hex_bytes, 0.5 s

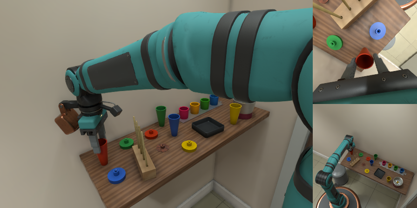R -210 372 504, 0 100 0, -7 0 -100, 49. Base. Camera 458, -2 42 91, 100 6 0

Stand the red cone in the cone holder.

7FB7FC8037FC7F980098E800800800
